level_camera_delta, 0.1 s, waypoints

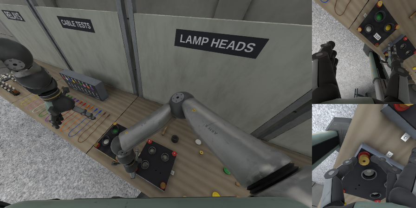R -130 719 153, 1 100 0, -15 0 99, 32, tips 0 -25 145, 23 103 129, 0 24 147, -23 103 129. L -381 411 286, 0 100 -1, 98 0 18, 126, tips 0 76 145, 23 -74 147, 0 -74 147, -23 -74 147. Base. Camera 802, 0 73 69, 100 0 0

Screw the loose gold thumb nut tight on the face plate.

R500500500500503501496t500503500i500500500m500497500r500500500 L500500500 B500500500
